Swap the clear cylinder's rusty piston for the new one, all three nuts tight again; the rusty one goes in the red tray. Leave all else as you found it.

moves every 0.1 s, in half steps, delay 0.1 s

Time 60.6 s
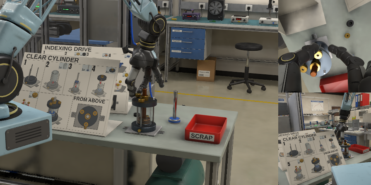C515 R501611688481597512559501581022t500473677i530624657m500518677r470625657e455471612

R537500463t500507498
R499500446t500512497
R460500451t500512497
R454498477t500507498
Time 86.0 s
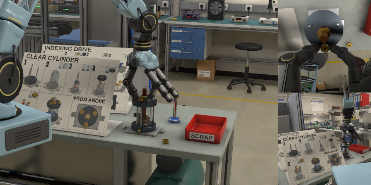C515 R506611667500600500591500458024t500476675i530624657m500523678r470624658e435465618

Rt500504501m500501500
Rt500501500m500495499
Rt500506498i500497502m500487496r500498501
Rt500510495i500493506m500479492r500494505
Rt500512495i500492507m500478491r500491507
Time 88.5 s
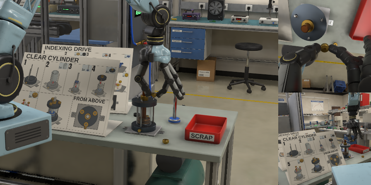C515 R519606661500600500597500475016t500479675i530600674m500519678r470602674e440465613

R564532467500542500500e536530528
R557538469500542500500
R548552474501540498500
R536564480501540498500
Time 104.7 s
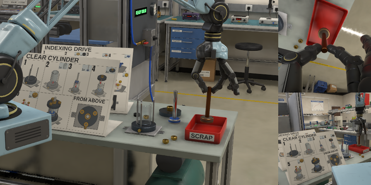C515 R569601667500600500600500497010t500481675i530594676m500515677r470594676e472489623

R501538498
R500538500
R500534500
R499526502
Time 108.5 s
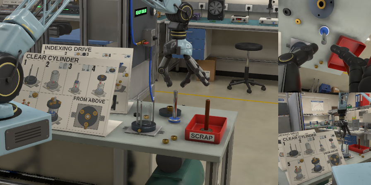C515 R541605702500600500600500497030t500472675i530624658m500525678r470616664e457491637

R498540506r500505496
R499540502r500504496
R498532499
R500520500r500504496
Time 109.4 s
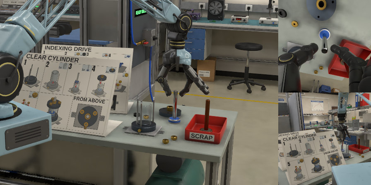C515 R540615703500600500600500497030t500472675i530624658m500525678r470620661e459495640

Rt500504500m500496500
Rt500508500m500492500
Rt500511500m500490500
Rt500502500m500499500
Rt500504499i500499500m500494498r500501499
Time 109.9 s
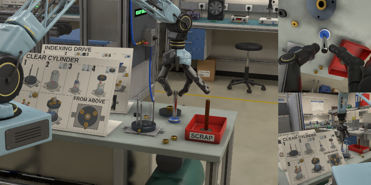C515 R540615703500600500600500497018t500477675i530624658m500519678r470623659e459495640

Rt500507497i500496503m500487495r500497502
Rt500514495i500493506m500478491r500493505
Ri500493506r500492507
Ri500494504r500494505
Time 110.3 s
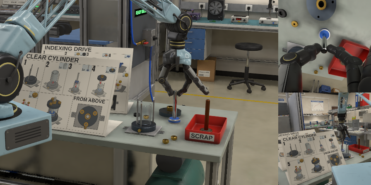C515 R540615703500600500600500497011t500480675i530618663m500515677r470619662e459495640

R498496499i500494504r500496502
R498482499i500495503r500496502
R497464498i500493504e487484495
R486438489i500493504r500502499e475466483
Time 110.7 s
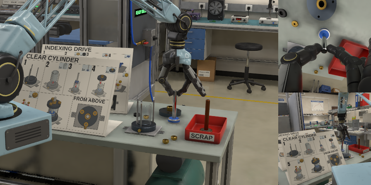C515 R540615703500600500600500497010t500481675i530610668m500514677r470609670e458494639

R472422478i500493504e464448472
R460410466i500493504e455434460
R454408459
R446412455
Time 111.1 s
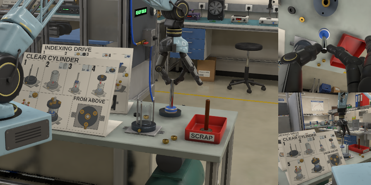C515 R536603700501600500600499497010t500481675i530603673m500515677r470606672e452484634

R445414454
R444414451499502502500
R443418450
R441426449499500502500
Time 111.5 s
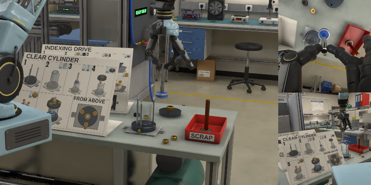C515 R525583690501600500600499496010t500481675i530599675m500515677r470608671e441470623

R441436449
R448458457
R459484465
R468516475
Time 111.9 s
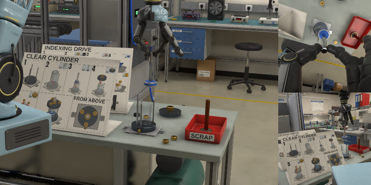C515 R513571680501600501600499496010t500481675i530599675m500515677r470608671e431460610

R479538481
R489552489
R495558496
R498550499
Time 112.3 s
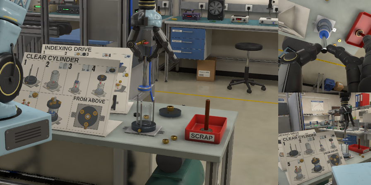C515 R509577676500600500600500496010t500481675i530599675m500515677r470608671e429458608

R500536500
R500518497
hold
hold
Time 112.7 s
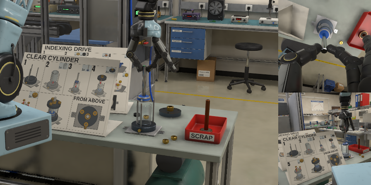C515 R508585676500600500600500496010t500481675i530599675m500515677r470608671e431460611

hold
hold
hold
R500502500
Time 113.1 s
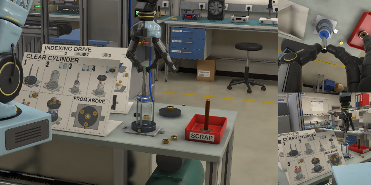C515 R508585676500600500600500496010t500481675i530599675m500515677r470608671e431460611

R503506500
R503510500
R503510500
R500510500
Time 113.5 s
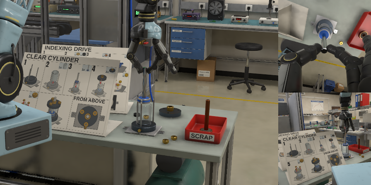C515 R509586676500600500600500496010t500481675i530599675m500515677r470608671e431461611

R500510500
R500510500
R500508500
R500506500
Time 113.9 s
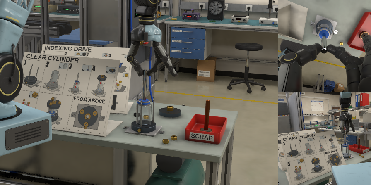C515 R509589676500600500600500496010t500481675i530599675m500515677r470608671e432461612

hold
hold
hold
R498512499
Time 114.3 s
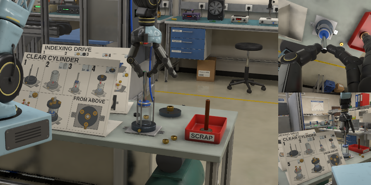C515 R509590676500600500600500496010t500481675i530599675m500515677r470608671e432462613

R498528499
R500542500
R500546500
R498546499
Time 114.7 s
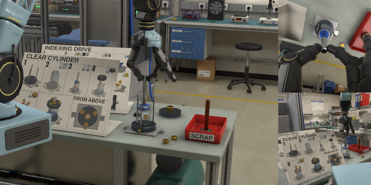C515 R509594676500600500600500496010t500481675i530599675m500515677r470608671e434463615

R500546500
R500540500
R501532498
R500518497
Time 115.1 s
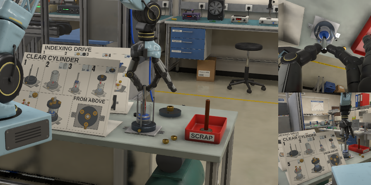C515 R509605676500600500600500496010t500481675i530599675m500515677r470608671e436466619

hold
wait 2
R500502500t500506498m500490497
R500500500t500500501m500499500r500501500
Rt500499500m500501500
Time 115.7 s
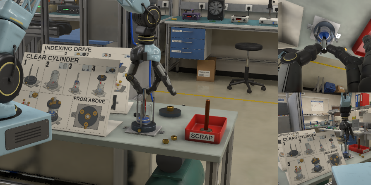C515 R509607676500600500600500496010t500481675i530599675m500515677r470608671e437467619

hold
Rt500499499m500501499r500500501
Rr500498502
Rt500495500i500502499m500505500r500501500
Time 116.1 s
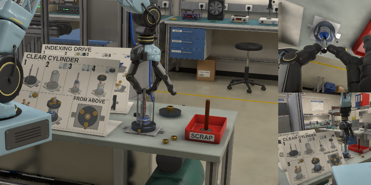C515 R509607676500600500600500496014t500479675i530599675m500516677r470608670e437467619

R500496500t500489500i500513492m500510501r500508494
R500482500t500487500i500516490m500512501r500512491
R500466500t500492501i500516490r500509493
R503454505t500497501i500514489r500507495
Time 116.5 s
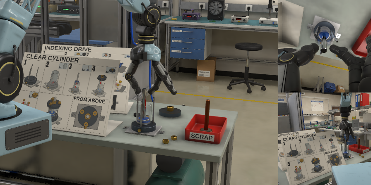C515 R509606676500600500600500496026t500473675i530605672m500523677r470610669e437466619

R509456512500502500500i500511491r500505496
R523474533500504500500r500505496
R535498553500506500500r500505496e517532544
R546526574500510500500r500505496
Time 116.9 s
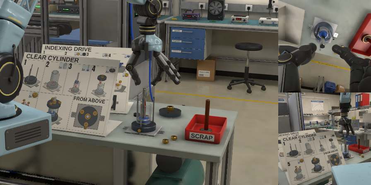C515 R511598678500600500600500495038t500468676i530623659m500529678r470616665e436465618

R550544585500512500500i500501499r500505496
R552554586500514500500r500505495
R552558586500514500500r500505496
R549560587503516500500r500504496
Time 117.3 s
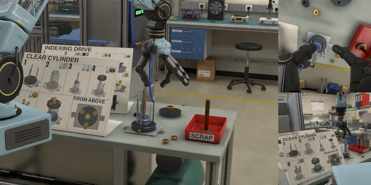C515 R520605694500600499599500487038t500468676i530624657m500529678r470621660e443478632

R547562585503516500500r500503497
R546562584503514500500r500505496
R545564586501512498500r500503497
R540560582502512497500
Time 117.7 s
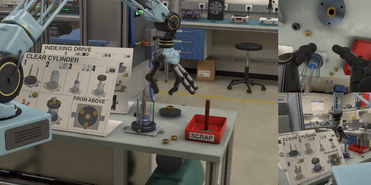C515 R529615709499600499597501478038t500468676i530624657m500529678r470620661e452496645

R535558573502510497500r500504496
R523546551504506498500
R514534531503504500500r500505496
R506516512
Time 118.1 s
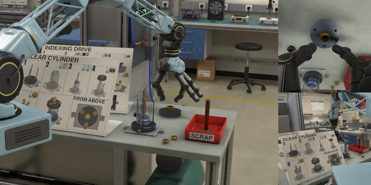C515 R536628726500600499596500470038t500468676i530624657m500529678r470621661e459515654

R502504504r500504496
R500500500r500501499
hold
hold
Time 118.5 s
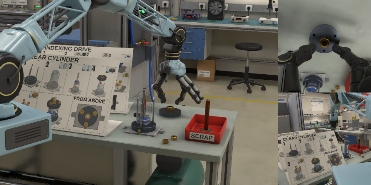C515 R537630728500600500595500470038t500468676i530624657m500529678r470624657e460517655

R500514503
R499528504
R499536504
R500530503
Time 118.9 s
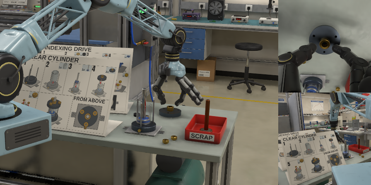C515 R537633728500600500595500470038t500468676i530624657m500529678r470625657e460519655

R500518500
hold
hold
hold
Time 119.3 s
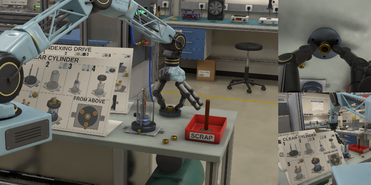C515 R537637729500600500595500470038t500468676i530624657m500529678r470624657e461521656

hold
Rt500502500m500499501
Rt500505500m500496501
Rt500505500m500496500
Rt500505500m500494500
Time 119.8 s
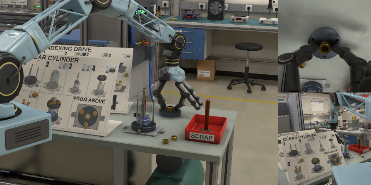C515 R537637729500600500595500470036t500469676i530624657m500528678r470624657e461521656

Rt500505500m500494500
Rt500501499m500497499
Rt500505498i500497503m500491496r500497503
Rt500510496i500493506m500483493r500493506
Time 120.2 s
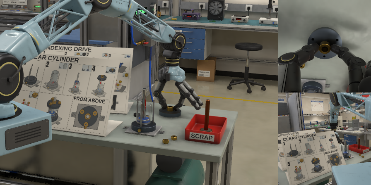C515 R537637729500600500595500470027t500474676i530624657m500525679r470624657e461521656

R500496500t500514495i500493506m500479492r500493506
R501480498i500492506r500492506
R500456497i500492506m500480493r500492506
R496426492i500492506r500492506
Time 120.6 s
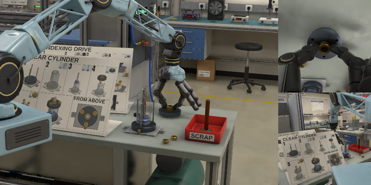C515 R537635729500600500595500470024t500475675i530616664m500522677r470616664e461520656

R491404485i500492505r500492505
R485390473i500492505r500492505
R478390457i500492505r500493504
R470400444i500492505r500492504e454410461
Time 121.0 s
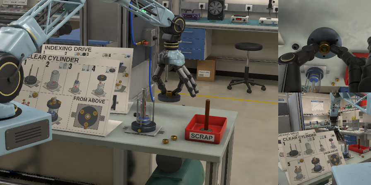C515 R535617725500600501595500469024t500475675i530607670m500522678r470606671e457509652

R465410432i500492504e449410455
R456424423i500495502r500494503e449408448
R454432413i500497501r500494503
R449444407t500514495i500496501
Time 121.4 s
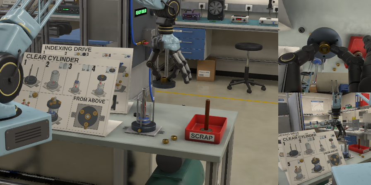C515 R529602713500600501595500469024t500475675i530598675m500522678r470600674e447490642

R447454402
R444466400
R446472400
R449484407
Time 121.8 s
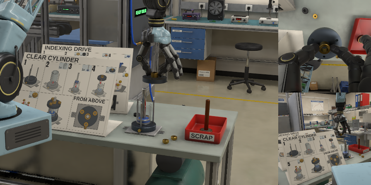C515 R517592691500600501595500469024t500475675i530594676m500523678r470595676e437473628

R453494417
R467506441
R480512467
R493510487
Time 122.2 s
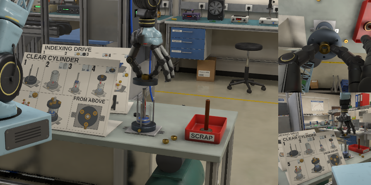C515 R509592676500600501595500469024t500475675i530594676m500523678r470595676e431463616

hold
hold
hold
hold
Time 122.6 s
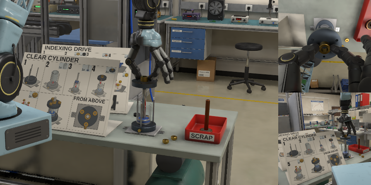C515 R508593675500600500595500470024t500475675i530594676m500523678r470595676e430463616

R500500500500502500500
R502506501
R502510501500504500500
R502510501
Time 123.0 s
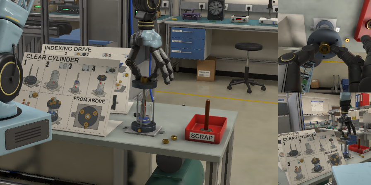C515 R508593676500600500595500469024t500475675i530594676m500523678r470595676e431463616

R500508500
R500510500
R500510500
R500510500
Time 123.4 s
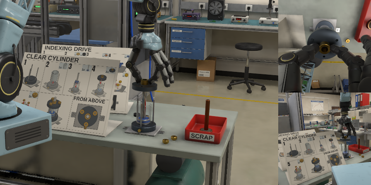C515 R509596676500600500595500468024t500475675i530594676m500523678r470595676e431464618

R498508499
R500510497
R501510498
R500510500
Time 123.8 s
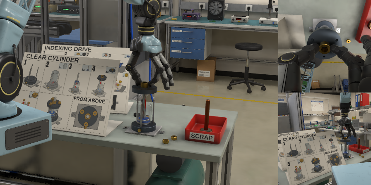C515 R508599676500600500595500468024t500475675i530594676m500523678r470595676e432465618

R500510500
R500510500
R500510500
R500510500
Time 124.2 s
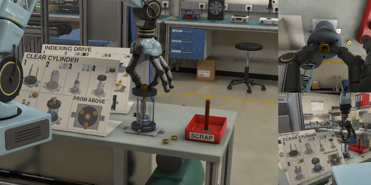C515 R509601676500600500595500467024t500475675i530594676m500523678r470595676e433466620

R498510499
R501510498
R501510498
R500510500
